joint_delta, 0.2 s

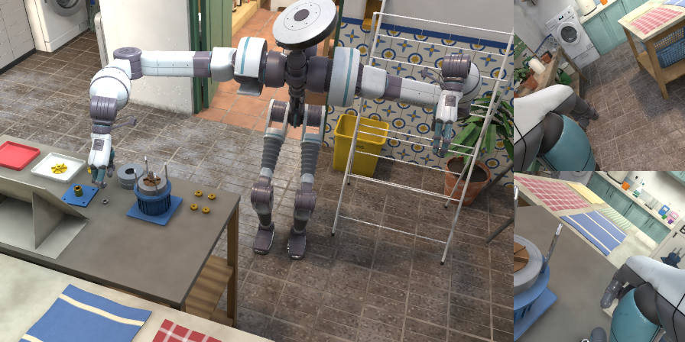R joints 100 85 -58 102 80 -61 16, 715 -576 106, 0 0 -100, 100 3 0, 18, tips 24 31 133, 25 85 135, 9 55 93. L joints -8 68 88 132 92 -97 21, 416 527 258, 0 0 -100, -100 0 0, 119, tips 21 14 152, 30 -130 154, 6 -130 154. Torso joints 297. Base. Camera 1956 128 1253, -77 -11 -63, -17 98 4

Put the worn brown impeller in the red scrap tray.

R530481532526495432529501t500500499i501500500m500500500 B500500500
